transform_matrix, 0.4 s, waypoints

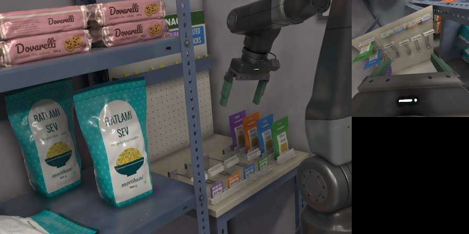R 361 -214 255, 35 1 -94, 44 88 17, 110. Base. Camera -116 843 547, 53 -80 -27, -84 -53 -10
matrix: -0.827 0.442 0.347 0.361 0.473 0.881 0.006 -0.214 -0.303 0.169 -0.938 0.255; gripper: 0.110
base: 0.000 0.000 0.000

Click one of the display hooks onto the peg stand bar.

matrix: -0.945 0.001 0.328 0.362 0.001 1.000 0.001 -0.203 -0.328 0.002 -0.945 0.234
base: 0.000 0.000 -0.002
